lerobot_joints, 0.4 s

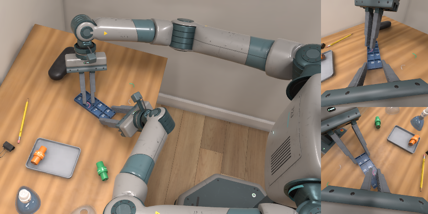R joints 67 22 -52 61 -97 99 -81, 721 -141 43, -17 39 -90, 92 40 0, 17. L joints 77 12 -102 109 -156 73 87, 639 -113 19, 68 -30 -67, -41 -91 0, 54. Torso joints 649. Camera 490 548 1160, -1 -55 -84, -97 -20 15
{"right_j1.pos": 67.3, "right_j2.pos": 21.8, "right_j3.pos": -52.5, "right_j4.pos": 60.7, "right_j5.pos": -97.5, "right_j6.pos": 99.0, "right_j7.pos": -80.7, "right_grip.pos": 13, "left_j1.pos": 76.7, "left_j2.pos": 11.9, "left_j3.pos": -102.1, "left_j4.pos": 108.6, "left_j5.pos": -156.5, "left_j6.pos": 72.9, "left_j7.pos": 87.5, "left_grip.pos": 42, "t1.pos": 648.5}

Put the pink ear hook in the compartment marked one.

{"right_j1.pos": 60.9, "right_j2.pos": 25.9, "right_j3.pos": -45.7, "right_j4.pos": 69.2, "right_j5.pos": -96.5, "right_j6.pos": 91.9, "right_j7.pos": -63.6, "right_grip.pos": 13, "left_j1.pos": 76.7, "left_j2.pos": 11.9, "left_j3.pos": -102.0, "left_j4.pos": 108.6, "left_j5.pos": -156.3, "left_j6.pos": 72.9, "left_j7.pos": 87.4, "left_grip.pos": 38, "t1.pos": 648.4}
